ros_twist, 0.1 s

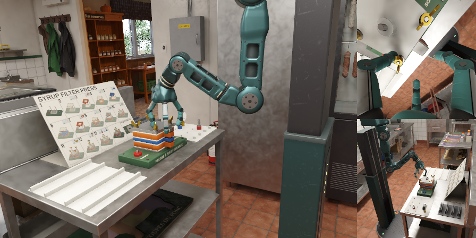R 361 103 131, 0 0 -100, -99 -12 0, 91, tips 0 -55 152, 46 27 153, -46 27 153. Base. Camera -231 902 435, 53 -80 -27, -84 -54 -4

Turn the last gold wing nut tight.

twist: {linear: {x: -0.101, y: 0.012, z: -0.005}, angular: {x: 0.00, y: 0.00, z: 0.00}}
gripper: {position: 0.091}
thumb: {thumb_x: 0.000, thumb_y: 0.000, thumb_z: 0.000}
index: {index_x: 0.000, index_y: 0.000, index_z: 0.000}
middle: {middle_x: 0.000, middle_y: 0.000, middle_z: 0.000}
cmd_vel: {linear: {x: 0.000, y: 0.000}, angular: {z: 0.00}}
